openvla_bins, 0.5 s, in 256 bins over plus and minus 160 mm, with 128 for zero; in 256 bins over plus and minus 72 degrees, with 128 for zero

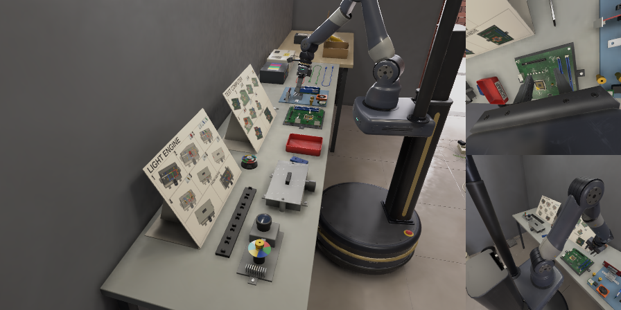R 339 -340 1731, -20 93 32, 26 -26 93, 43. Base. Camera 771, -2 -85 -53

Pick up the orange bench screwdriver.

128 128 128 128 128 128 100 124 77 128
